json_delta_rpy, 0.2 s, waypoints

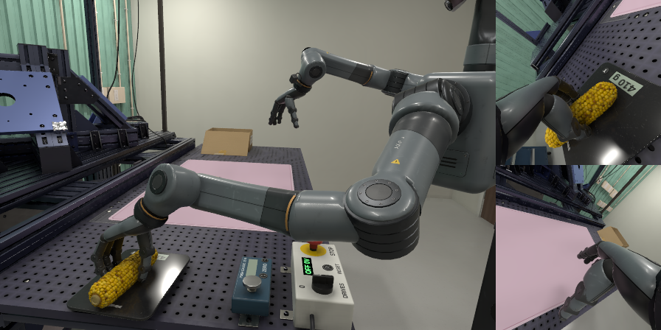R 602 57 296, 0 0 -100, 100 0 0, 96, tips 17 -13 122, 29 106 124, 6 107 125, -18 107 121. L 391 701 44, -7 12 -99, -83 -56 -1, 43, tips 17 -12 124, 26 -72 125, 6 -73 125, -15 -73 121. Camera -195 866 410, 75 -61 -24, -62 -78 3

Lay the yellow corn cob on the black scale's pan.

{"right": {"position": {"x": 0.2, "y": 0.1, "z": 0.0}}, "left": {"position": {"x": -0.6, "y": -0.2, "z": -1.6}, "rotation": {"roll": -0.2, "pitch": 0.1, "yaw": 0.1}, "grip": 0.48, "thumb": {"thumb_x": 0.0, "thumb_y": 1.2, "thumb_z": 0.0}, "index": {"index_x": 0.1, "index_y": -2.7, "index_z": 0.4}, "middle": {"middle_x": 0.0, "middle_y": -2.4, "middle_z": 0.1}, "ring": {"ring_x": 0.0, "ring_y": -2.2, "ring_z": 0.2}}}
